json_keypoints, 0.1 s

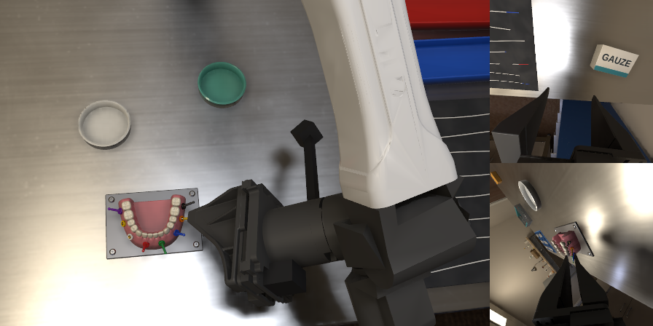R 427 -276 43, 7 -81 -59, 25 58 -77, 12. L 399 296 114, -2 2 -100, 1 100 2, 75. Camera 566 -287 564, -36 10 -93, 1 99 11
{"right": {"points": [419.0, -178.6, 113.4, 423.2, -284.7, 55.4, 431.1, -266.4, 31.0]}, "left": {"points": [402.2, 293.9, 234.4, 399.7, 343.9, 115.5, 398.9, 249.0, 113.5]}}

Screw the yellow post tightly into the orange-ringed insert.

{"right": {"points": [420.9, -180.9, 119.8, 427.6, -283.7, 56.3, 424.0, -264.0, 31.9]}, "left": {"points": [402.1, 293.9, 234.4, 399.8, 343.9, 115.5, 398.8, 249.0, 113.5]}}
